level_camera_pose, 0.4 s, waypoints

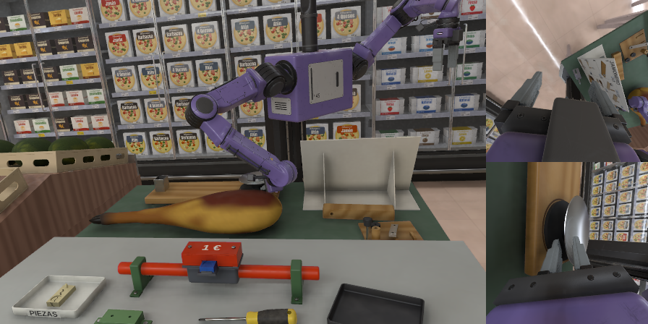R 34 512 1382, -30 45 84, -15 -89 43, 24. L 686 130 1362, 0 100 0, -79 0 -62, 94. Base. Camera 1383, -3 29 96, 100 9 0
R509628595470545584485411543024 L671532590500600500421500438094 B500500500

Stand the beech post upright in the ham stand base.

R509626593 L671532591
